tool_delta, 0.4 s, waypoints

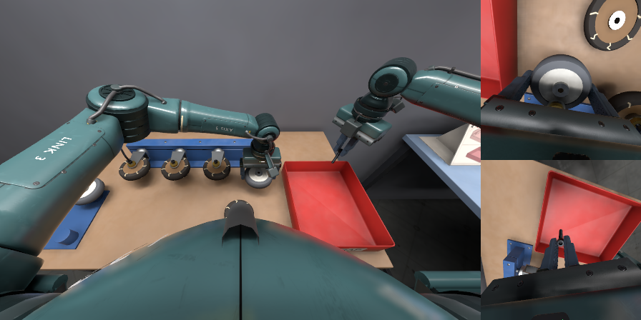R 303 348 333, 0 100 0, 50 0 -87, 12. L 64 469 323, 0 100 0, -100 0 -1, 99. Base. Head 0 50. Camera 549, 0 77 64, 100 0 0

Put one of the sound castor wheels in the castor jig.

R500500500500500500488 L494500499500499500487 B500500500 E501500
